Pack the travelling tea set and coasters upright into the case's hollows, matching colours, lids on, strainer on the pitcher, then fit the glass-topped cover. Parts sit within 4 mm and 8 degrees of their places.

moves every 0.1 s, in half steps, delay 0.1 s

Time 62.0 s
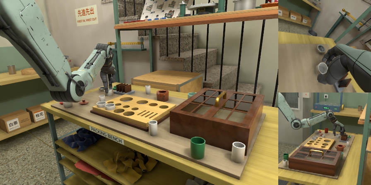C517 R447578519500600500498500600050t520521649i530590650m508590650r487548580e433545409

Rt500504500i500494500m500496501
Rt500504500i500494500m500495500
Rt500505500i500494500m500494500
Rt500500499i500499500m500494500
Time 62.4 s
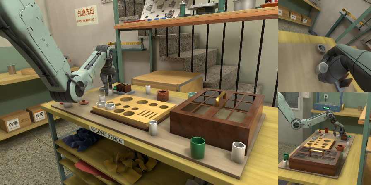C517 R447578519500600500498500600041t520524649i530584650m508585650r487548580e433545409

Rt500502499i500498499m500499499
Rt500507499i500497499m500498499r500500499
R500496500t501512498i500495499m500498498r500500496
R500480500t501510499i500496499
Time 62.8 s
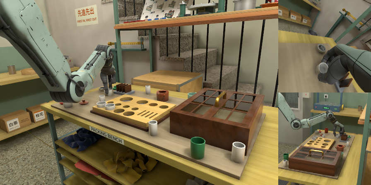C517 R447578519500600500498500600040t519525649i531583650m508584650r487548578e433545409

R500458500500504500500r500500496
R500438496500508500500i499495499m500496499r500500497
R503428487500512500500t501509499r500500497
R510442466500514500500t501510498i499494499m500495499r500500497
